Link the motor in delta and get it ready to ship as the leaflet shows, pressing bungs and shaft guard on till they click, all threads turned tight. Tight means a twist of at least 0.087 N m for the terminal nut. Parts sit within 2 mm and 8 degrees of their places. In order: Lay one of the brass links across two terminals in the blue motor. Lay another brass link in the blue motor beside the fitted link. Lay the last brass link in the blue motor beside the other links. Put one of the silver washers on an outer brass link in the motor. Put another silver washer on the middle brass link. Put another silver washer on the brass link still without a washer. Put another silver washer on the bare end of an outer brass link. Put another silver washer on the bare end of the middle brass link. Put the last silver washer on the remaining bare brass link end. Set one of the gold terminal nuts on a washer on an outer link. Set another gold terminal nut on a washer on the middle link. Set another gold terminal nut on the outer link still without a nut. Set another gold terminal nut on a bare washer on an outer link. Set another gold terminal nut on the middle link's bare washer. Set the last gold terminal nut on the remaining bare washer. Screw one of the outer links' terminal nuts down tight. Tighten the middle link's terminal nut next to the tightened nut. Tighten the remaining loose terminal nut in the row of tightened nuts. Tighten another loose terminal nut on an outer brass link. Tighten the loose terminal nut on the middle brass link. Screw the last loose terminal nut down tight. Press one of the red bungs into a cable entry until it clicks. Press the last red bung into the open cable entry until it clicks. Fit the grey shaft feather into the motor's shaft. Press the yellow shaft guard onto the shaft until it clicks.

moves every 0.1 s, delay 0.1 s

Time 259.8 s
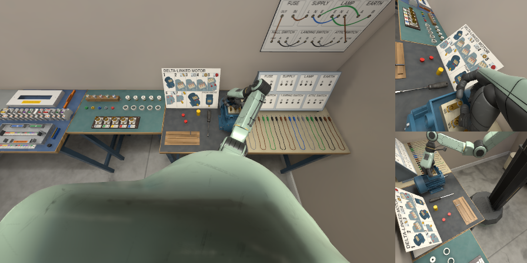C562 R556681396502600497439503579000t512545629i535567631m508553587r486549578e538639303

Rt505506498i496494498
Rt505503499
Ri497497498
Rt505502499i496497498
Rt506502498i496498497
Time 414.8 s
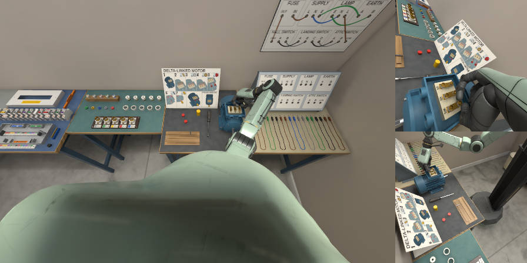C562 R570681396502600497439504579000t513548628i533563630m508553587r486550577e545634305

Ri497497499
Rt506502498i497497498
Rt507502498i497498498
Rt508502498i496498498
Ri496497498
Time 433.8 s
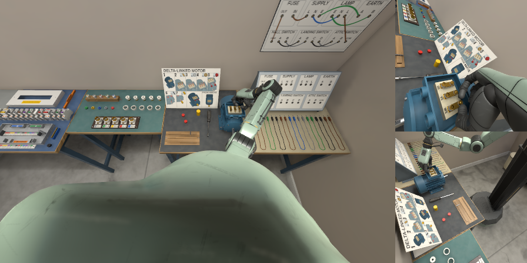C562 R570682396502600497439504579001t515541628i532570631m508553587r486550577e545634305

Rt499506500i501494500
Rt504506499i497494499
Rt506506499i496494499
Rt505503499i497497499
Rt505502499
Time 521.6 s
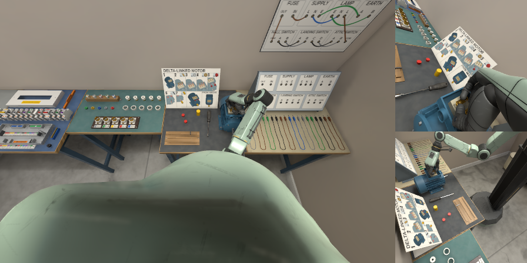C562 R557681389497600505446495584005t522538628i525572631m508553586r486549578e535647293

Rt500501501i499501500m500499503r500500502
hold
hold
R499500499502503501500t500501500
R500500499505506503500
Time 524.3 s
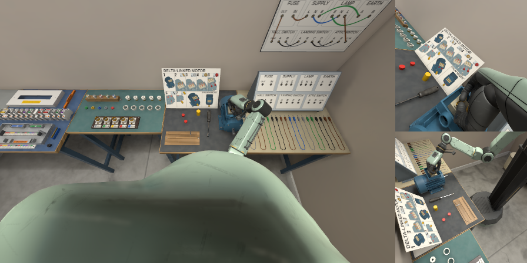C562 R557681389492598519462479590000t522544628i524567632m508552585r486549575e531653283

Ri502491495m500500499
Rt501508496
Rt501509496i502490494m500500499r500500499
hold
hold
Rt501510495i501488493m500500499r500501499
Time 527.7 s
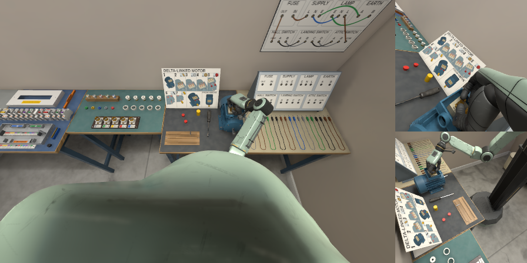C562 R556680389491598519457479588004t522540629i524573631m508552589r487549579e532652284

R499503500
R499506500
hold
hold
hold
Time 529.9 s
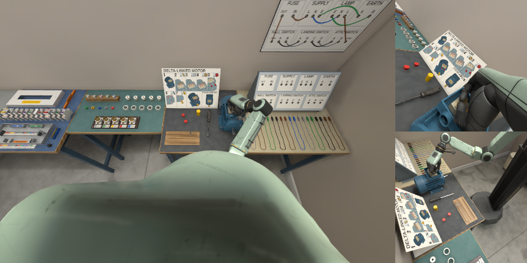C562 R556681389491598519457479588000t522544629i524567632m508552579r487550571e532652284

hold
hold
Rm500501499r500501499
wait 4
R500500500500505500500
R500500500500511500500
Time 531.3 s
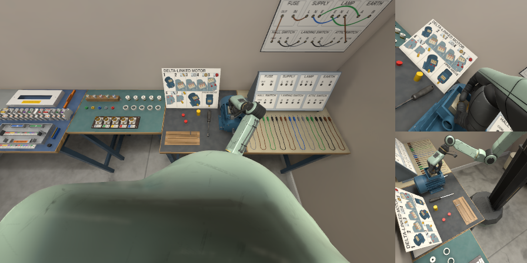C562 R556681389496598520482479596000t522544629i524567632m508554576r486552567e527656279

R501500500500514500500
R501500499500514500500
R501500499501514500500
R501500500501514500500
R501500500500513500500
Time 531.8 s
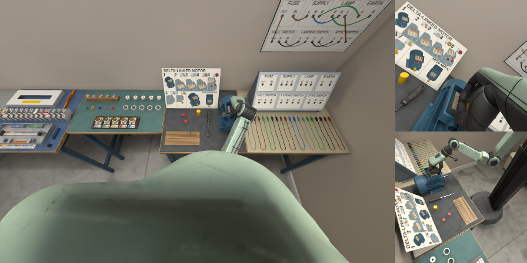C562 R556681388502598521508479597000t521544629i524567632m508554576r486552567e521658274

R501500499500513500500
R501500499500514500500
R501500499500514500500
R501500499500514500500
R501500499500514500500
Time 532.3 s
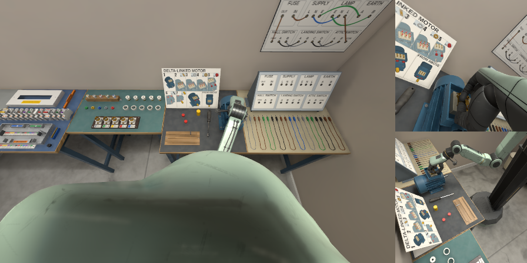C562 R556681388507598520532479592000t521544629i524567632m508554576r486552567e517660272

R501500499500514500500
R501500499500514500500
R502500499500513500500
R502500499500509500500
hold
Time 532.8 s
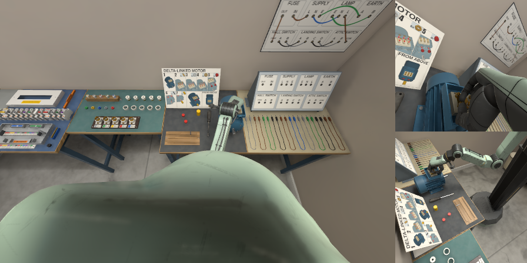C562 R556681388512598518553479582000t518544629i525567632m508554576r486552567e514660273

hold
R501500499
hold
hold
Rt510526483
R500500500
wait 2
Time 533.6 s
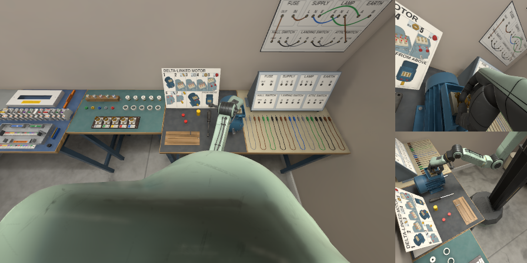C562 R556681388512598517555479581000t518544629i525567632m508554576r486552567e514660273

hold
Rt509525485i505476483
Rt505513494i502488493
Rt500499500i500499500
Ri500501500
Rt500499500
Rt500498500i500502500
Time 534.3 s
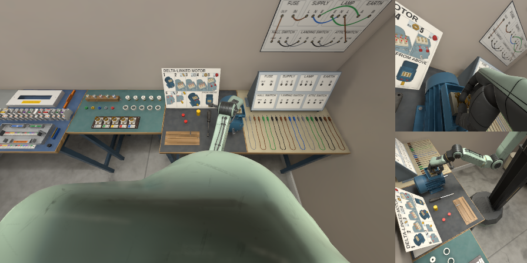C562 R556681389512598517555479581000t518543629i524567632m508554576r486552567e514659273

Rt501497500i499504500m500499504r500499503
Rt503496500i499505499m500498508r500499506
Rt503498500m500498509r500499506
Rt503500500m500500508r500499507
Ri500500499m500500506r500499506
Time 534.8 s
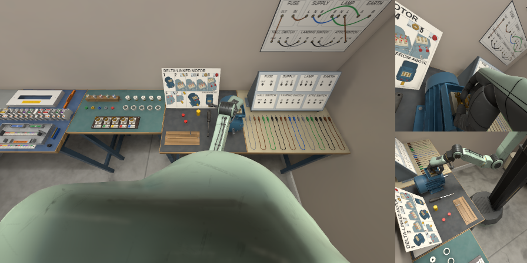C562 R556681389512598517555479581004t520539629i524573631m508552583r487550573e514659273

Rm500500503r500498505
Rm500500502
hold
hold
R502495499500499500500
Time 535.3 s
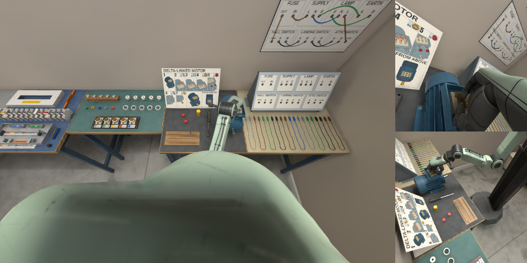C562 R556681389512598517555479581003t522540629i524573631m508552589r487548579e514660273

R503490498499497500500
R503491499499492501500
R504496500498487501500
R505499500497484500500
R504500501497483500500
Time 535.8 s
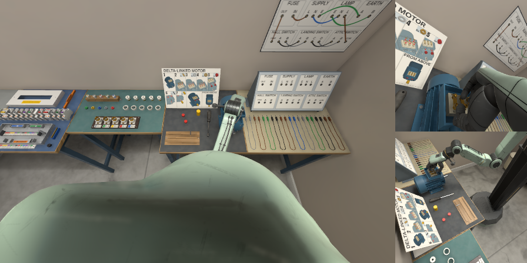C562 R557678388509598516542481589003t522540629i524573631m508552589r487548579e516659274

R504500501498482500500
R504499501498482500500
R504500500498483501500
R504500500497483501500
R505500501497482500500
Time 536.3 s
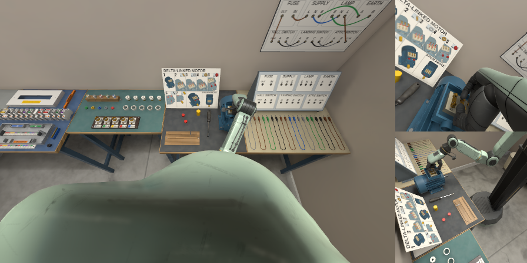C562 R559678388504599514510486598003t522540629i524573631m508552589r487548579e522657278

R505500501498482500500
R504500500498483501500
R504499501497483501500
R504499501497482500500
R504499501498482500500
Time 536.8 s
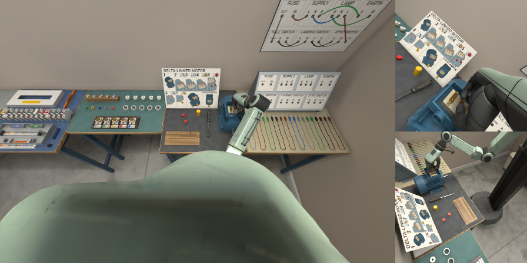C562 R561678389500600510476490597003t522540629i524573631m508552589r487548579e530652285

R504500501498483500500
R504500501497484500500
R503501500497487500500
R502503500498490501500
R501506500499494501500
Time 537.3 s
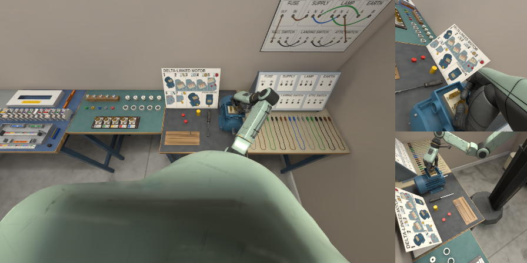C562 R563679389498600505449495586003t522540629i524573631m508552589r487548579e538646293

R500507500500498500500
R500505500
hold
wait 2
Rt500503499i500497500
Rt500505499i500495500
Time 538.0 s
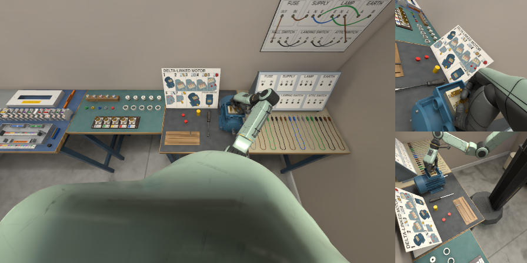C562 R563681389497600505446495584003t522540629i524573631m508552589r487548579e539645294

Ri501495500
Rt500499500i501495500
Ri500495500
Rt500500499i500499499
Rt501503499i501498498m500500497r500501497
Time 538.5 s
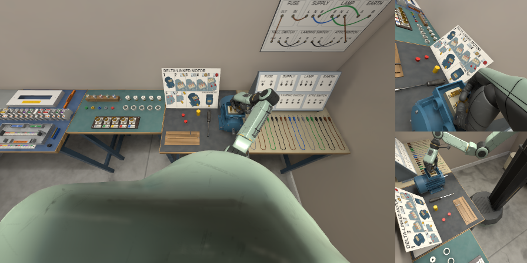C562 R563681389497600505446495584000t522542629i524567631m508552589r487548579e539645294

Rm500500496r500500496
Rt500504499i500497499
Rt500503499m500500496r500500497
Rm500500496r500500497
Rm500500496r500500497
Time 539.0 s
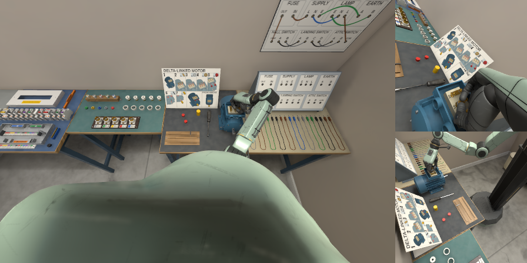C562 R563681389497600505446495584000t522543628i525567631m508552584r487548575e539645294

Rm500500496r500501497
hold
hold
Rm500501498r500501498
hold
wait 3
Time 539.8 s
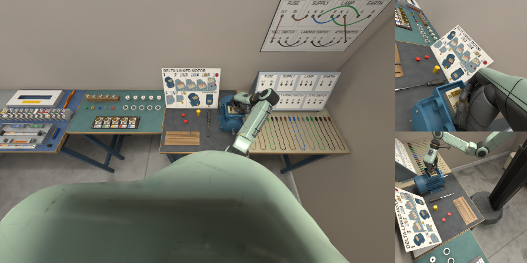C562 R563681389497600505446495584000t522543628i525567631m508553577r486550569e539645294

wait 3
Rt500501499i500499499m500500502r500500501
Rt500496500i501504500m500500503r500499503
Rt498496500m500500503
Rt495497500i505503500m500500503r500499503
Rt491501500i508499500m500500503r500500502
Rt490505500i509496500r500500502
Rt493506500i505495500m500500502r500500502
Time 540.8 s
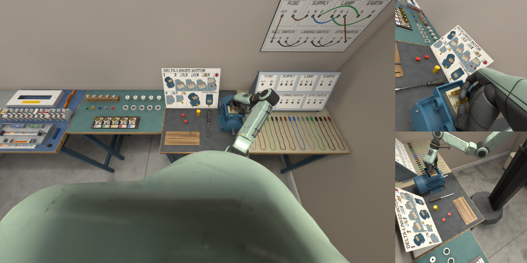C562 R563681389497600505446495584003t517540628i530571631m508553582r487549573e539645294

Rt499506500i501494500r500500502
Rt502506500i497494499m500500502
Rt505506499i496494498r500500501
Rt505503499
Rr500500501
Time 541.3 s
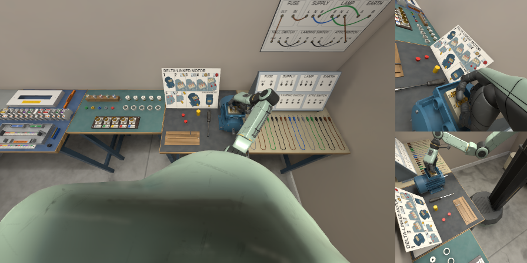C562 R563681389497600505446495584000t513547629i533564631m508553585r487549576e539645294

Rt505502498i497497498
Rt506502498i496498498
Rt506502498i495498498m500500501
Rt506503498i495498498
Rt506503498
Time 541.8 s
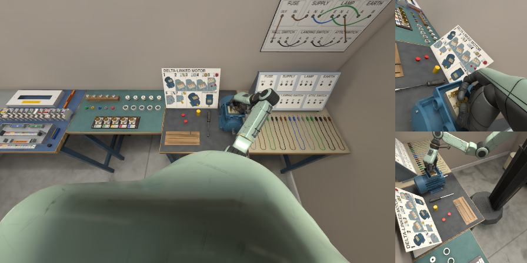C562 R563681389497600505446495584000t517545629i529566631m508553585r486549577e539645294

Rt506504498i498497498
Rt505504498
Rt503498500i499502500
Rt502495500i499505500r500500501
Rt500495500
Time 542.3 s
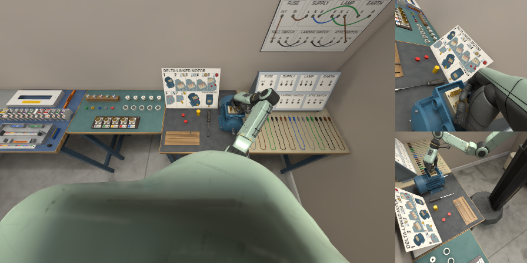C562 R564680389497600505446495584000t522544629i525567631m508553586r486549577e539645294

Rt496497500i502504500
R500500500t492501500i507500500
Rt489504500i510496500
Rt490506499i508495500
Rt496506499i503494499
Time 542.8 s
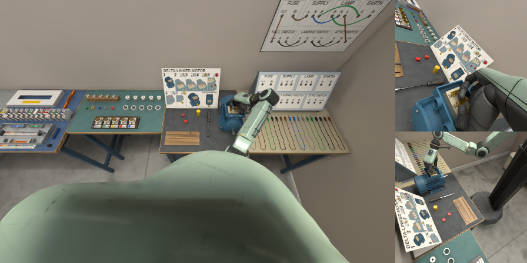C562 R563681389497600505446495584002t515541629i531571631m508553586r486549578e539645294

Rt501506499i499494499
Rt504506499i496493498
Rt505504500i496495499
hold
Rt505502499i497497498
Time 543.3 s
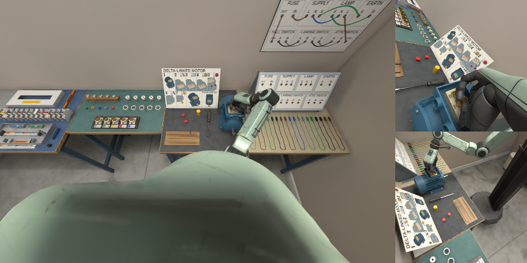C562 R563681389497600505446495584000t513548628i533563631m508553586r486549578e539645294

Rt506502498i497498497
Rt507502498i496498497
Rt507502498i496498498
Rt507503498i496497498
Rt506503498i497497498
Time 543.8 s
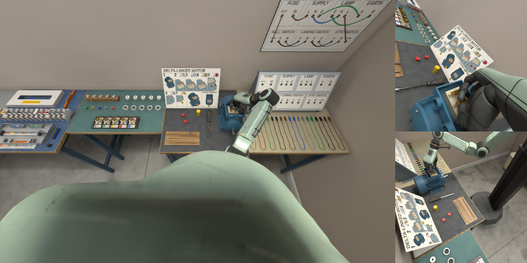C562 R563681389497600505446495584000t518545629i529566631m508553586r486549578e539645294

Rt505504498
Rt502499500i498501500
Rt502496500i499503500
Rt501495500i499505500
Rt498496500i501504500
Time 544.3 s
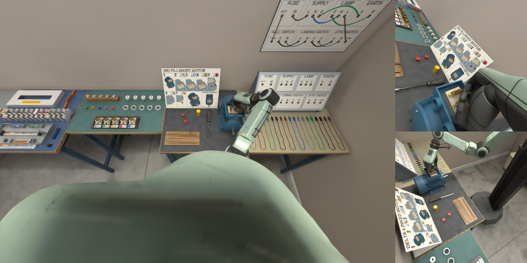C562 R563681389497600505446495584000t522543629i525568631m508553586r486549578e539645294

Rt493499500i505501500
Rt490503500i509497500
Rt489505500i509495500
Rt494506500i505495500
Rt499506499i500495499
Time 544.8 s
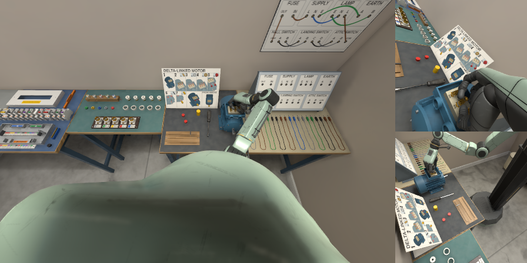C562 R563681389497600505446495584000t513542629i533569631m508553586r486549578e539645294

Rt503506499i497494498
Rt505506499i496494498
Rt505503500
Rt505502499i497497499
Ri497497498
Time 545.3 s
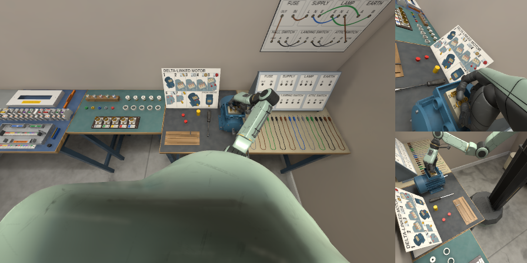C562 R563681389497600505446495584000t513548629i532564631m508553586r486549578e539645294

Rt506502498i496497498
Rt507502497i496498497
Rt507503497i496497497
Rt507503497i497497497
Rt506504498
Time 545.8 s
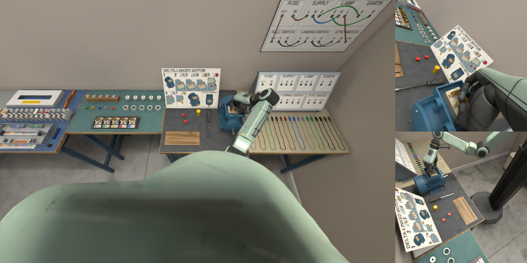C562 R563681389497600505446495584000t518544628i527567631m508553586r486549578e539645294

Ri499496498
Rt502498500i499502500
Rt501495500i499505500
Rt500495500
Rt495497500i503503500
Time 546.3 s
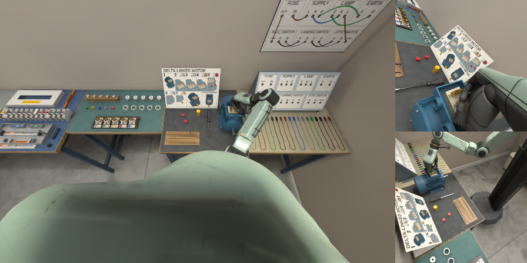C562 R563681389497600504446495584000t523542628i525569631m508553586r486549578e539645294

Rt491501500i508499500
Rt488505500i510496500
Rt491506500i507494500
Rt497506500i502494500
Rt502506500i498494499
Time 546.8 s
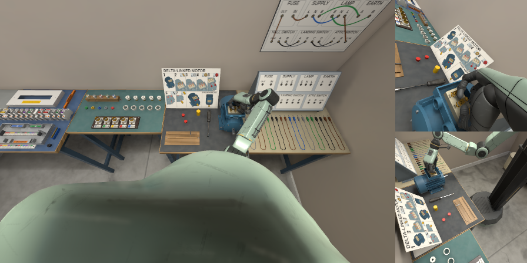C562 R563681389497600505446495584000t512543628i534568631m508553586r486549578e539645294

Rt505506499i496494498
Rt505504499i496496498
hold
Rt505502499i497497498
Rt506502498i497497497
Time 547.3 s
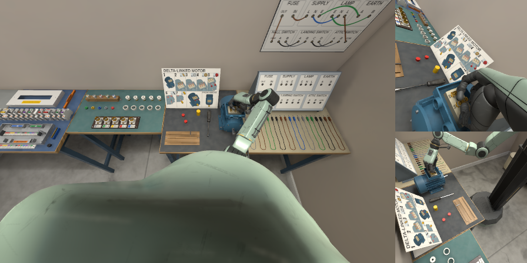C562 R563681389497600505446495584000t513547629i532564631m508553586r486549578e539645294

Rt507502498i497497498
Rt507502497i496497497
Rt507503498i496497498
hold
Rt505504498
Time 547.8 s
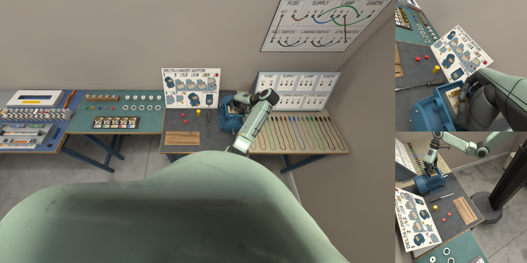C562 R563681389497600505446495584000t519544628i527567631m508553586r486549578e539645294

Rt502499500i499501500
Rt502496500i499504500
Rt501495500i499506500
R500501500t497496500i501504500
Rt493499500i506500500
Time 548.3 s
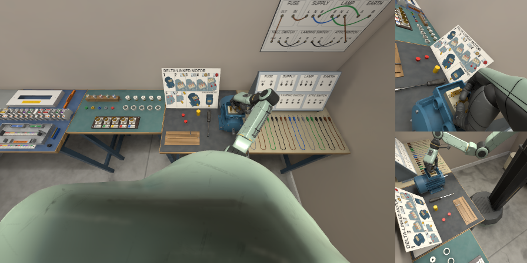C562 R563681389497600504446495584002t523541629i525570631m508553586r486549578e539645294

Rt489503500i509496500
Rt490506500i509495500
Rt494506499i504495499
Rt499506499i499494499
Rt503506499i496493498
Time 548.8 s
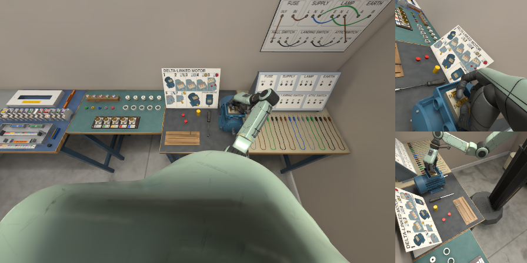C562 R563681389497600505446495584000t512544628i535567631m508553586r486549578e539645294

Rt505506499i496494498
Rt504503500i497497499
Rt505502499
Rt506502499i497498498
Rt506502498i496498497
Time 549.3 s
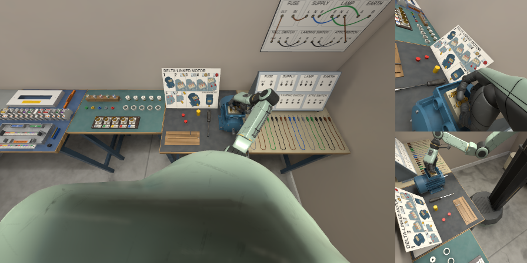C562 R564681389497600505446495584000t513547629i532564632m508553586r486549578e539645294

Rt507502498i496498497
Rt507503498i496497497
Rt506503498i497496498
Rt506504498i498496498
hold
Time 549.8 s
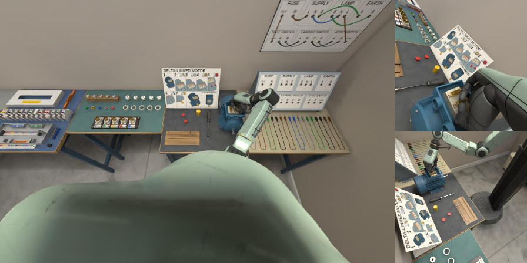C562 R564681389497600505446495584000t520544629i526567631m508553586r486549578e539645294

Rt502497500i499503500
Rt501495500i499505500
Rt499495500i500505500
Rt495497500i505502500
Rt491502500i509498500
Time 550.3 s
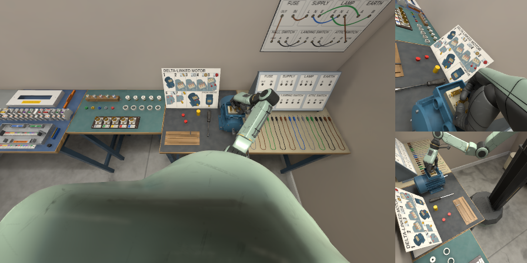C562 R563681389497600504446495584003t522540629i524571631m508553586r486549578e539645294

Rt489505500i510495500
Rt492506500i506495500
Rt498506499i501495499
Rt502506499i497494499
Rt504506498i495494498
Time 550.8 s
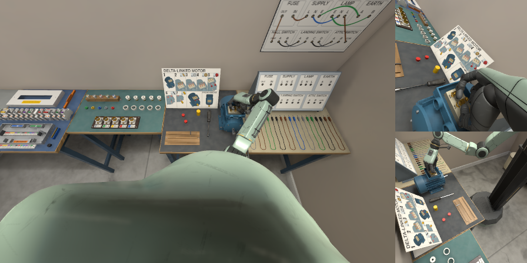C562 R563681389497600505446495584000t512545629i535566631m508553586r486549578e539645294

Rt504504500
Rt504503499
Rt505502499i497497498
Rt506502498
Rt507502498i496498497
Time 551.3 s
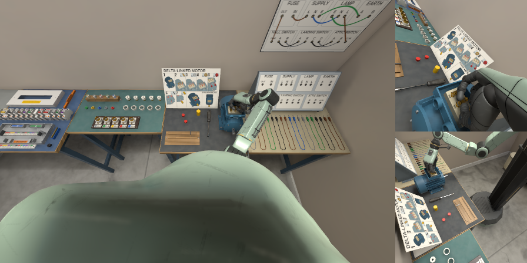C562 R564681389497600505446495584000t514547629i531565632m508553586r486549578e539645294

Rt507503498i496497497
Rt507503497i496497497
hold
Rt505504498
Rt502498500i499501500
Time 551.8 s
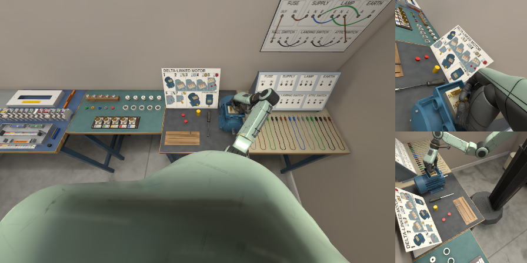C562 R564681389497600505446495584000t521544628i525567631m508553586r486549578e539645294

Rt502495500i499505500
Rt500495500
Rt496497500i502504500
Rt492501500i507500500
Rt489504500i510496500
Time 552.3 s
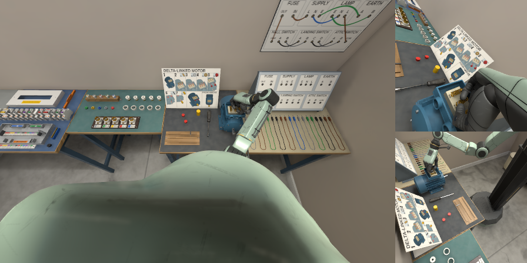C562 R563681389497600504446495584004t522539628i525572631m508553586r486549578e539645294

Rt490506500i508495500
Rt496506500i504494500
Rt501506499i499494499
Rt504506499i496493498
Rt505504499i496495498
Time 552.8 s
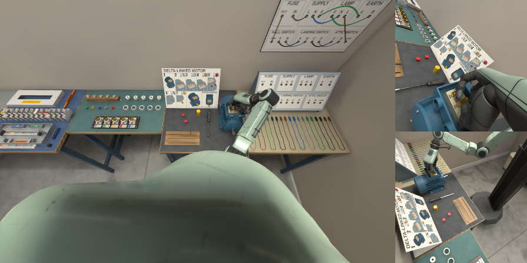C562 R564681389497600505446495584000t512546628i535565631m508553586r486549578e539645294

Ri497497499
Rt505502499i497497498
Ri496498498
R500501500t507502498
Rt507502498i496498497
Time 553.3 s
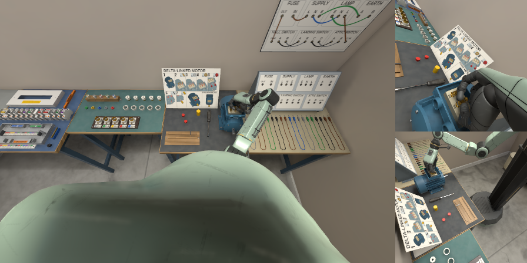C562 R564681389497600505446495584000t514546629i531565631m508553586r486549578e539645294

Rt507503497i496497497
Rt506503498i496497498
Rt505504498
Rt503499500i499501500
Rt502497500i500503500
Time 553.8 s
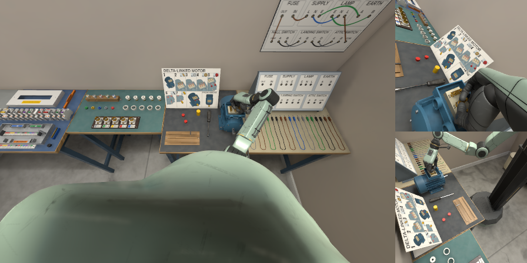C562 R564681389497600505446495584000t521544629i525567631m508553586r486549578e539645294

Rt501495500i499505500
Rt498496500i501504500
Rt493498500i505501500
Rt489503500i509498500
Rt489505500i509495500
